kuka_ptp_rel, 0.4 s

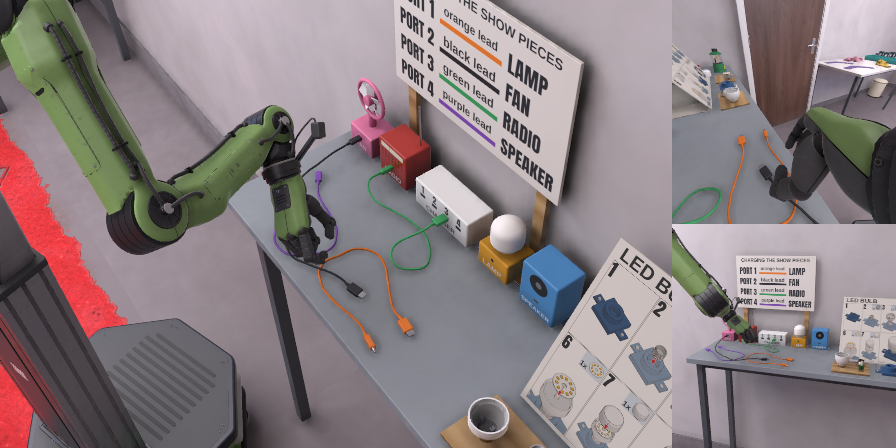R joints -20 41 107 -113 169, 240 -507 90, 22 -47 -85, -89 -45 2, 17, tips 17 24 106, 17 69 108, 6 43 74, -10 40 66. Torso joints 873. Base. Camera -388 -1141 1127, 48 47 -74, 63 -77 -8

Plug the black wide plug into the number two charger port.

PTP_REL {A1 4.58, A2 -4.34, A3 -11.13, A4 3.56, A5 1.06}
GRIP(17.5)
